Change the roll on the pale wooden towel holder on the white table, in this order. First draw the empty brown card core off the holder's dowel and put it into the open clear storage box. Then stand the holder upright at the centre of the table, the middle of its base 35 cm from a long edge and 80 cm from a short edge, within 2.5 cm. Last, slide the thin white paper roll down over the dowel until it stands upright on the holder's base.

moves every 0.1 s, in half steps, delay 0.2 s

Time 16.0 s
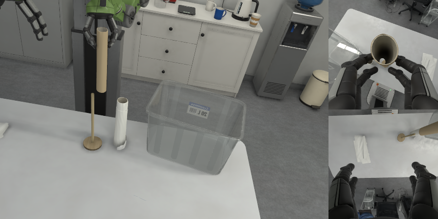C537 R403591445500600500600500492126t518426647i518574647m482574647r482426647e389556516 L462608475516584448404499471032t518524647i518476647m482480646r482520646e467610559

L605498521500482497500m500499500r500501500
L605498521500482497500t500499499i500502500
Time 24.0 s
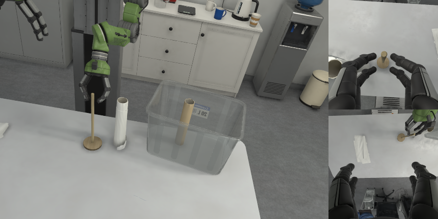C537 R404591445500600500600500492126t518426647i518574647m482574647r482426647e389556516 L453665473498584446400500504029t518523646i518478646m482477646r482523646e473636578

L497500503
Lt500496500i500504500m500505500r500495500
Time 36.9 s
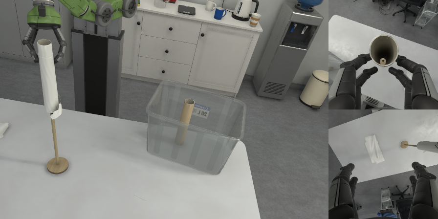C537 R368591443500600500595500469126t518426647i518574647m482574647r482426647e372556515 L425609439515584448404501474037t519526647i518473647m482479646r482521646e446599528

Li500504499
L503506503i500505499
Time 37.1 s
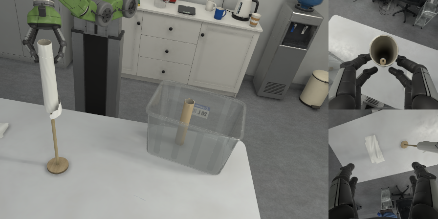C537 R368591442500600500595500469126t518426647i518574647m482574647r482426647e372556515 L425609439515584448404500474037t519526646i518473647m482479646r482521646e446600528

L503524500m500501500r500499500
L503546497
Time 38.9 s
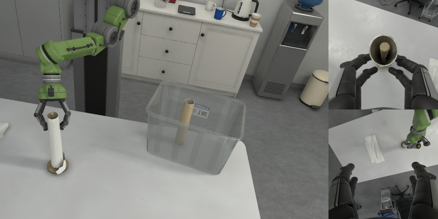C537 R368591442500600500595500469126t518426647i518574647m482574647r482426647e372556515 L425676438514584448404500473036t519526646i518473647m482479646r482521646e452627539

Li500504499m500499500r500501500
Lt500498499i500503499
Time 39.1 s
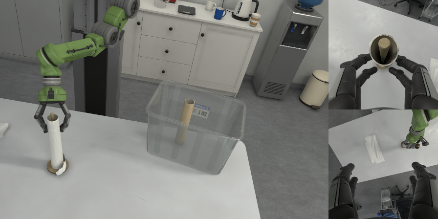C537 R368591442500600500595500469126t518426647i518574647m482574647r482426647e372556515 L425678438514584448404500474036t519526647i518474647m482479646r482522646e452627539

Li500502500
L503500503t500499500i500501500m500501500r500499500
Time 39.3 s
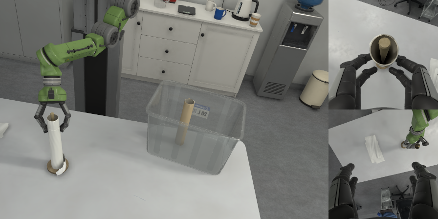C537 R368591443500600500595500469126t518426647i518574647m482574647r482426647e372556515 L425678438514584447404500474037t519526647i518474646m482478646r482522646e452628539

L503498503t500501500i500499500m500499500r500501500
L501496501t500502500i500499500
L500488503t500502500i500498500m500497500r500503500
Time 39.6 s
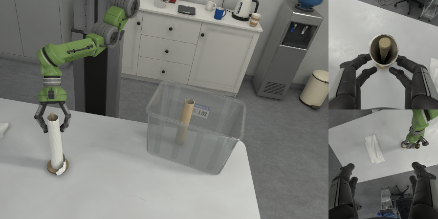C537 R368591442500600500595500469126t518426647i518574647m482574647r482426647e372556515 L425678438514584448404500474037t519526646i518473647m482478646r482522646e453628539

L500472503t500503500i500497500m500497500r500503500
L500452503t500506500i500493500m500491500r500509500
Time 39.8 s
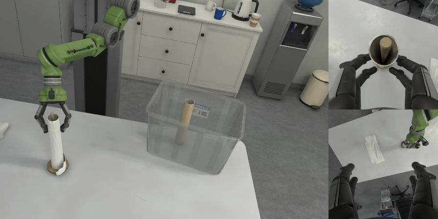C537 R368591442500600500595500469126t518426647i518574647m482574647r482426647e372556515 L426678438514584448404500474039t519528647i518472647m482477646r482523646e453628539

L501430501t500511500i500488500m500485501r500514501
L501414504t500515500i500484500m500481501r500518501
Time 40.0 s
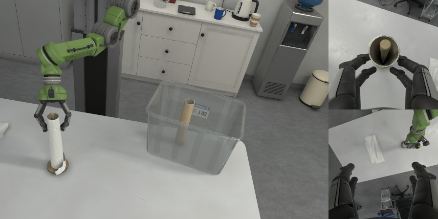C537 R368591442500600500595500469126t518426647i518574647m482574647r482426647e372556515 L425675438514584448404500474042t519529647i518471647m482476646r482525646e453627539

L500404508t500513500i500486500m500483501r500517501
L496402518m500489500r500511500
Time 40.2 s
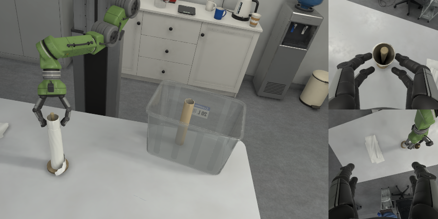C537 R368591442500600500595500469126t518426647i518574647m482574647r482426647e372556515 L425669438514584447403500474053t519535647i518466647m482469646r482531646e452626539

L491406533
L487414548i500499500
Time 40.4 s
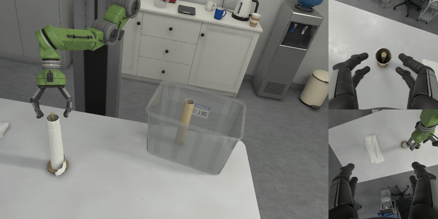C537 R368591442500600500595500469126t518426647i518574647m482574647r482426647e372556515 L425659438514584447403499474073t519544647i518456647m482457647r482542647e452624538

L484422562t500501500
L484430568
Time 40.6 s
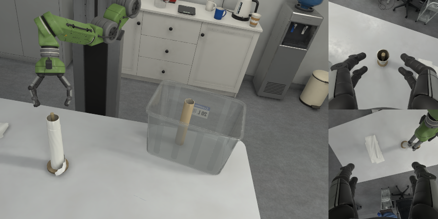C537 R368591442500600500595500469126t518426647i518574647m482574647r482426647e372556515 L424649441514584447403499474079t519547647i518452647m482453647r482547647e451621539

L484442568
L485454561
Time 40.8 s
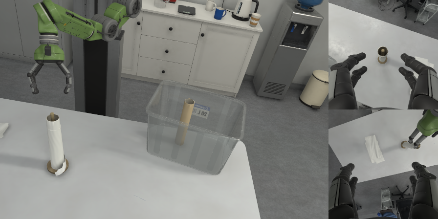C537 R368591442500600500595500469126t518426647i518574647m482574647r482426647e372556515 L423640447514584447403499474079t519548647i518452647m482452647r482548647e451620541

L487466548
L489476534
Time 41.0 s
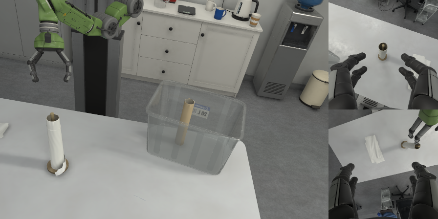C537 R368591443500600500595500469126t518426647i518574647m482574647r482426647e372556515 L421634455513584447403499474080t519548647i518452647m482452647r482548647e450619544

L496488518
hold
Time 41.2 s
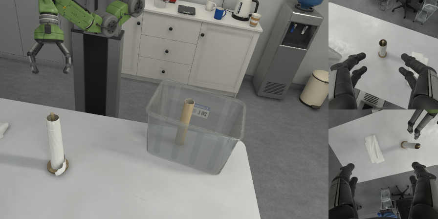C537 R368591443500600500595500469126t518426647i518574647m482574647r482426647e372556515 L419630460514584447403499474080t519548647i518452647m482452647r482548647e450618547

hold
hold
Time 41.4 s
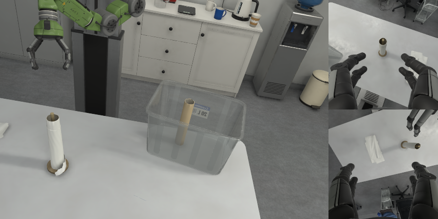C537 R368591442500600500595500469126t518426647i518574647m482574647r482426647e372556515 L419629462514584447403499474080t519548647i518452647m482452647r482548647e449617547

hold
hold
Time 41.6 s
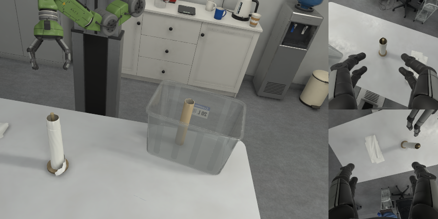C537 R368591442500600500595500469126t518426647i518574647m482574647r482426647e372556515 L419629462514584448404500474080t519548647i518452647m482452647r482548647e449617547

hold
L503500503
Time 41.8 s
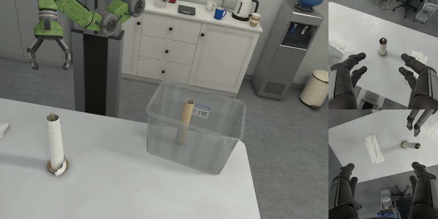C537 R368591442500600500595500469126t518426647i518574647m482574647r482426647e372556515 L419629462514584448404500474080t519548647i518452647m482452647r482548647e449617547

hold
L503498503
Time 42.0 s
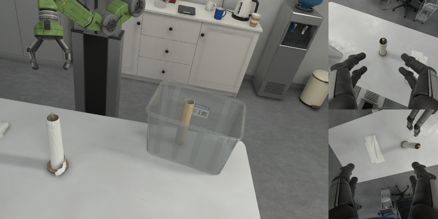C537 R368591442500600500595500469126t518426647i518574647m482574647r482426647e372556515 L419629462514584448404500474080t519548647i518452647m482452647r482548647e449617547

hold
hold
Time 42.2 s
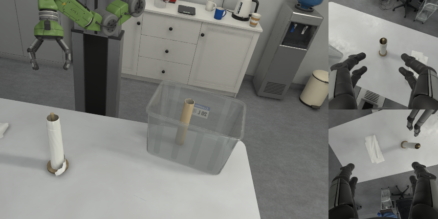C537 R368591442500600500595500469126t518426647i518574647m482574647r482426647e372556515 L419629462514584448404500474080t519548647i518452647m482452647r482548647e450617547

hold
hold
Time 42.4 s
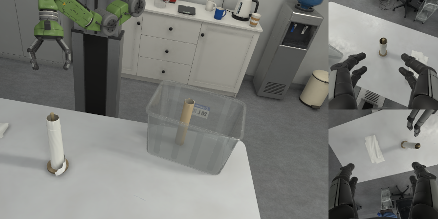C537 R368591442500600500595500469126t518426647i518574647m482574647r482426647e372556515 L419629462514584448404500474080t519548647i518452647m482452647r482548647e450617547

done
